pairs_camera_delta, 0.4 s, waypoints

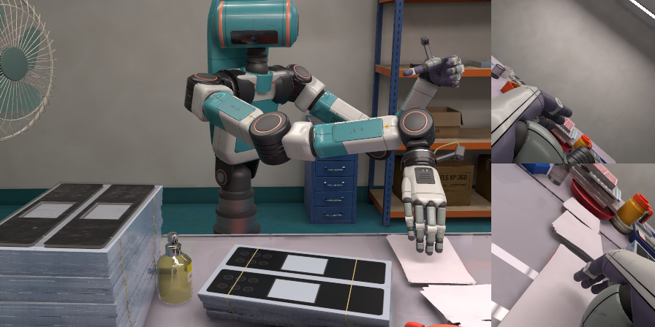R 355 142 988, 1 97 23, -12 23 -97, 88, tips 17 0 122, 21 102 119, 4 104 123, -13 104 119, -28 101 99. L 437 -224 1215, -78 24 -58, -60 -1 80, 93, tips 15 10 122, 21 -103 119, 4 -105 123, -13 -106 119, -28 -102 98. Camera 428, -1 -97 -25

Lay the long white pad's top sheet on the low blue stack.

R: position x=+3 y=+23 z=-1 rotation rx=+0.6 ry=+0.0 rz=-0.6 grip=-1 thumb thumb_x=+0 thumb_y=+0 thumb_z=+0 index index_x=+0 index_y=+0 index_z=+0 middle middle_x=+0 middle_y=+0 middle_z=+0 little little_x=+0 little_y=+0 little_z=+0 | L: position x=+0 y=+0 z=+0 rotation rx=+0.0 ry=+0.0 rz=+0.0
